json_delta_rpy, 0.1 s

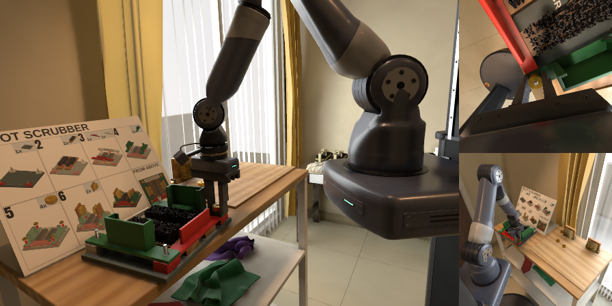R 428 -59 52, 0 0 -100, 78 -63 0, 26. Base. Camera 417 587 314, -4 -98 -20, -100 5 -6

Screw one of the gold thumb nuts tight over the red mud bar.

{"arm": {"position": {"x": -0.8, "y": 0.1, "z": 0.0}, "rotation": {"roll": -0.1, "pitch": 0.0, "yaw": -1.5}, "grip": 0.00}}
